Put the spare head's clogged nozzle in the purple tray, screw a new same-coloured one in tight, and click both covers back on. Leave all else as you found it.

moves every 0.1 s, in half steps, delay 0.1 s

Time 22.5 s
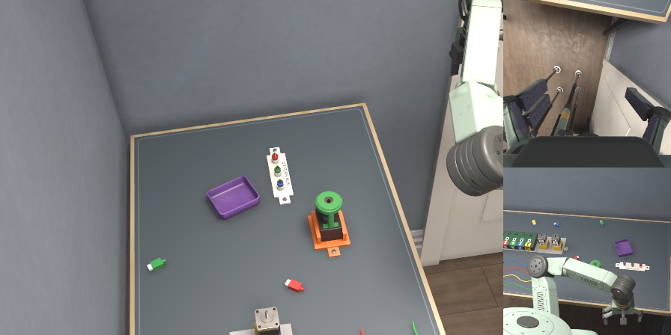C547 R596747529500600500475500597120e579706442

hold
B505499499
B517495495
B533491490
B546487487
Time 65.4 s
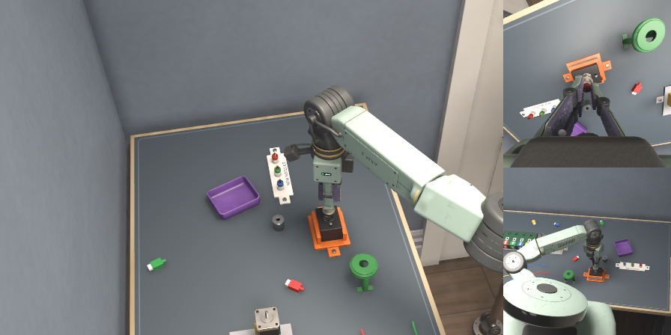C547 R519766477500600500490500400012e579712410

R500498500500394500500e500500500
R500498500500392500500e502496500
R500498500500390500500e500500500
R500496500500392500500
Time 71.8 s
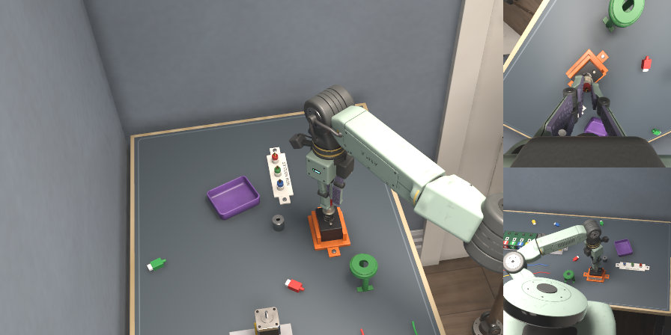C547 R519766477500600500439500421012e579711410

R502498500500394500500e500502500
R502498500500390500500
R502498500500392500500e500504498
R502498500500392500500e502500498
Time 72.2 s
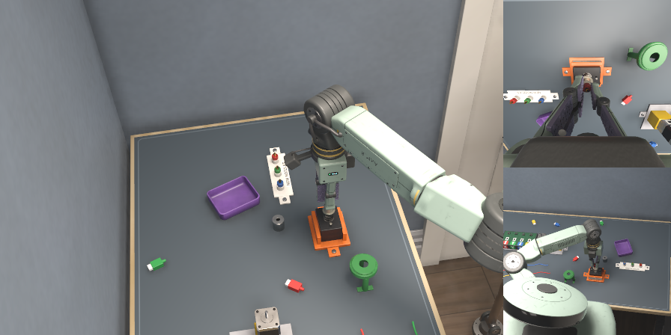C547 R519766477500600500521500402012e580711410

R502498500500394500500e498506498
R502498500500390500500e500500500
R500496500500394500500e502496500
R500496500500392500500e500500500
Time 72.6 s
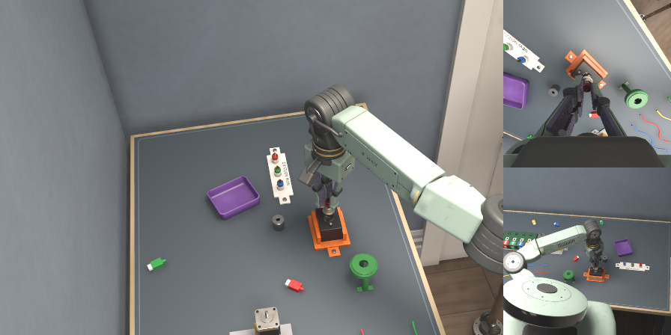C547 R519766477500600500577500436012e579711410

R500496500500392500500
R500496500500394500500e507476507
R500498500500408500500
R500500502500430500500
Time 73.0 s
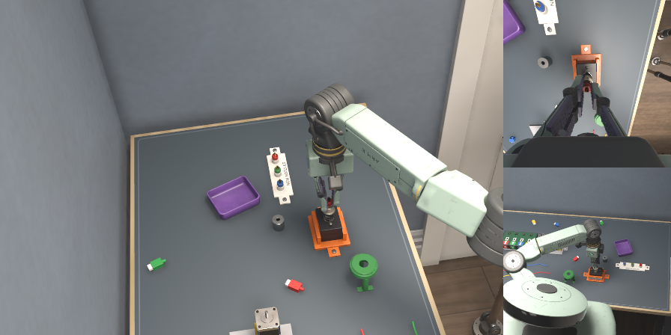C547 R519766477500600500600500507012e580708410

R500500500500460500500
hold
R500500500
hold
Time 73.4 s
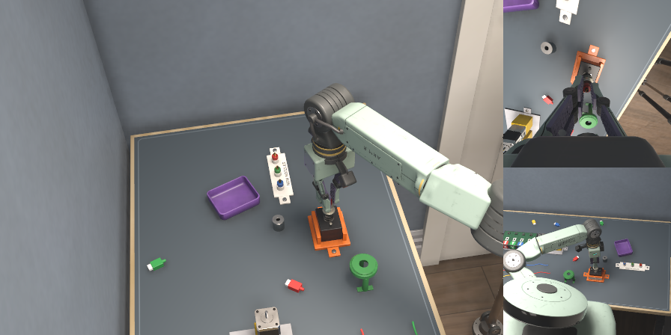C547 R519766477500600500592500539012e581705412

R500496500
R500486500e495514495
R496470503e489522496
R481454509e479508510
R461444519e467488530
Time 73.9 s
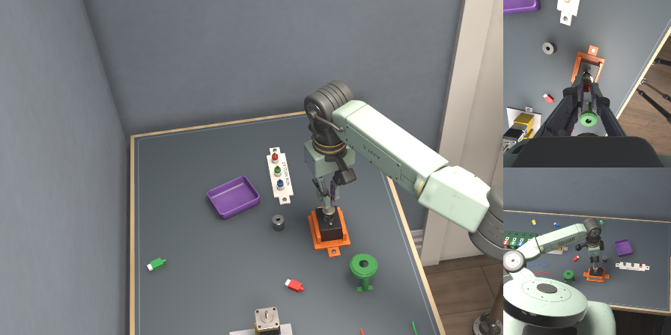C547 R519764477500600500592500539012e580707411

R435456532e448486550
R414476542
R403492546
R403498546
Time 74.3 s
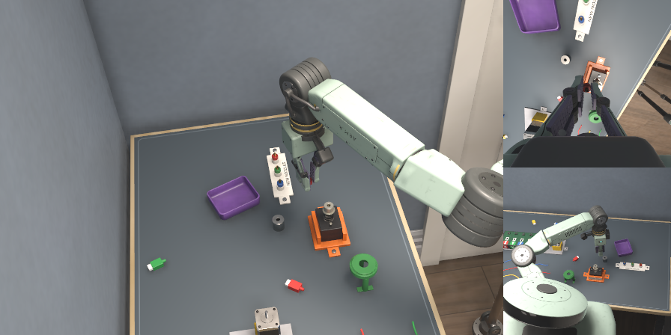C547 R509754482500600500592500539012e570706420

R403500546
R403504546
R401512548
R405522546
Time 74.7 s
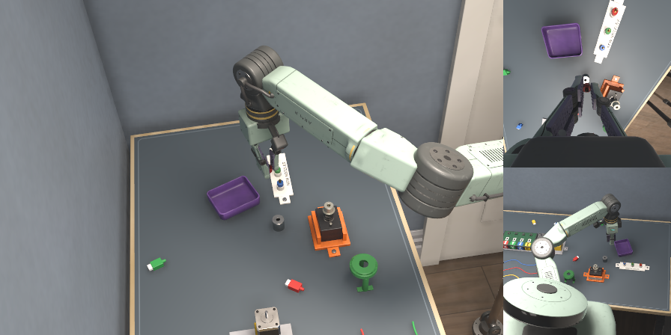C547 R487753492501600500592499539012e556707437

R419540537
R436556530
R457564518
R477560510
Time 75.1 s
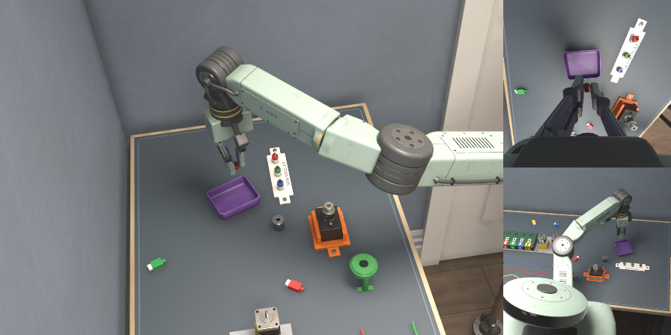C547 R470761500501600500592499539012e546714453

R492544501
R500530500
R500514498
hold
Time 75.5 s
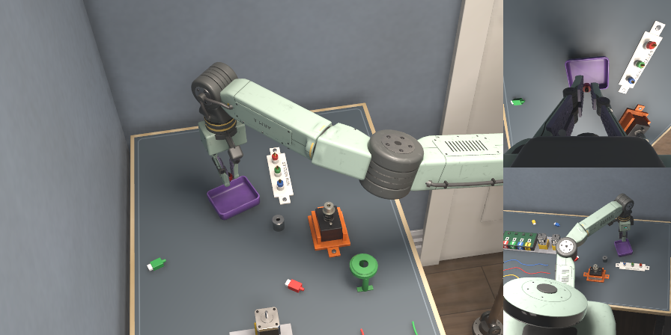C547 R467770501500600500592500539012e544718454

hold
hold
R502516500
R502532500
R502548500
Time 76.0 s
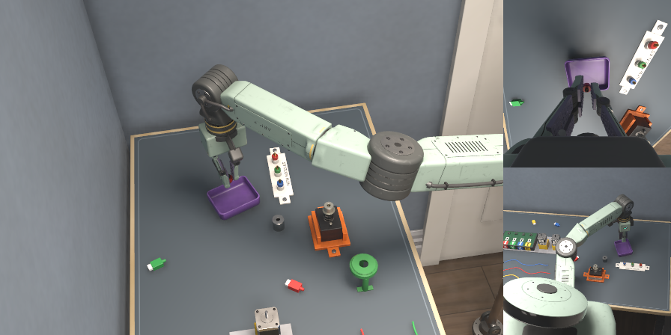C547 R467771501500600500592500539012e544719454

R502550500
R500548500
R500544500
R500532502
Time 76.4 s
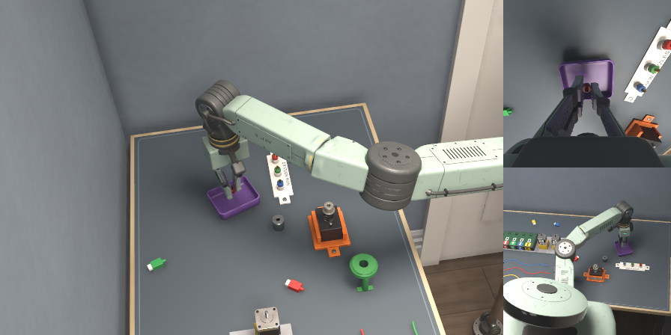C547 R468780501500600500592500539012e543723452

R500520500
hold
R500502500502500500512
hold
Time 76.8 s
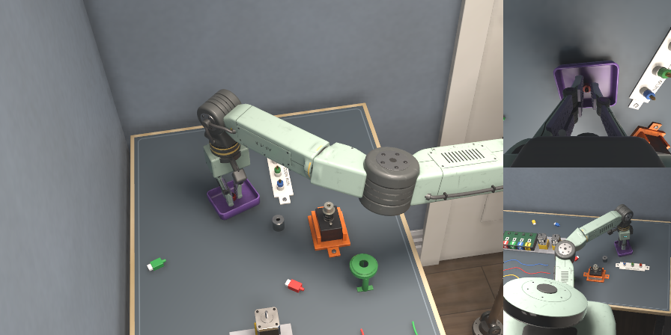C547 R468786501500600500592500539012e543726451

R500500500500500500500
hold
hold
hold
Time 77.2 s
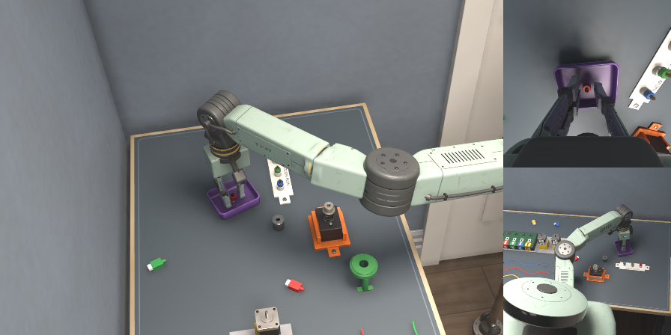C547 R468786501500600500592500539024e543726451

R500482500
R500458500
R502430502500504500500
R505412505500510500500
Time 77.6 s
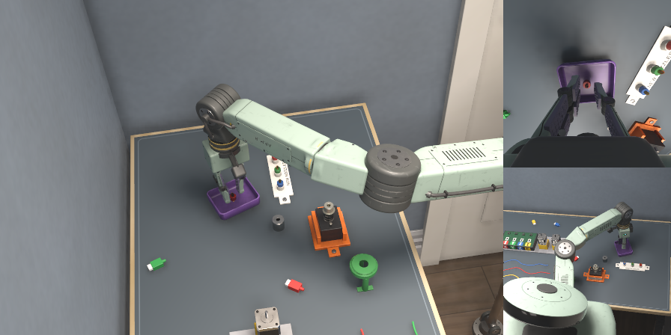C547 R468783501500600500592500539024e543724451

R513402516500516500500
R523408528500518500500
R538426544500520500500
R550444560500522500500
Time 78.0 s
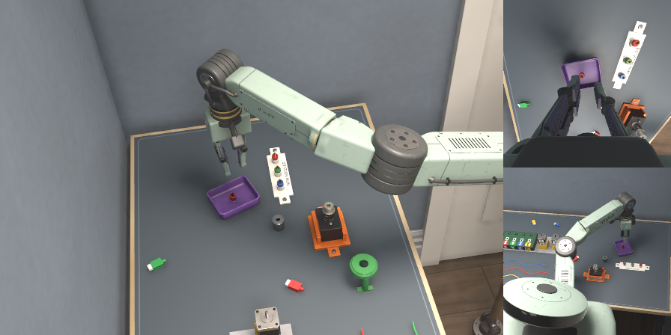C547 R471762505500600501596500528024e545715454

R560470570500522498500
R565492578500522498500
R562522572500520500500
R557542565500520500500
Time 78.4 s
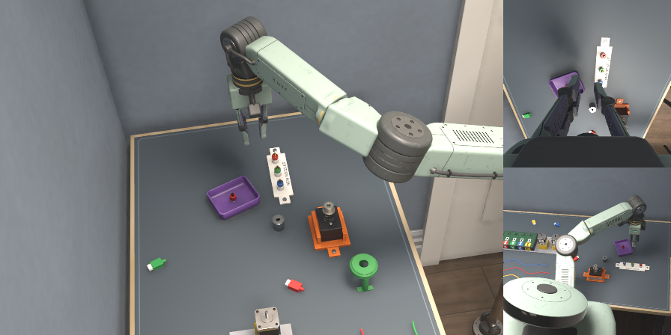C547 R482756518500600500599500514024e546710456

R543562549500518498500
R528574533500514498500
R513572516502510500500
R505558505502506500500
